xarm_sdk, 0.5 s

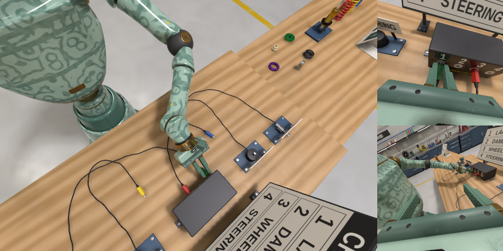R 379 -260 333, 6 97 -25, 98 -9 -14, 110. L 682 212 51, 81 5 -58, 6 -100 0, 14. Base. Camera 709 83 724, -28 26 -92, 60 80 4
right.set_servo_cartesian([379.4, -260.4, 332.5, -150.3, -73.1, 55.9])
right.set_gripper_position(850)
left.set_servo_cartesian([681.6, 211.8, 50.7, -179.9, -54.4, 3.5])
left.set_gripper_position(110)
base.move(0.0, 0.0, 0.0)

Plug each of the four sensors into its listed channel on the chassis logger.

right.set_servo_cartesian([379.9, -260.6, 332.2, -150.2, -73.0, 55.8])
left.set_servo_cartesian([668.3, 211.1, 52.6, -180.1, -55.3, 3.7])
left.set_gripper_position(3)
base.move(-0.1, 0.0, 0.0)
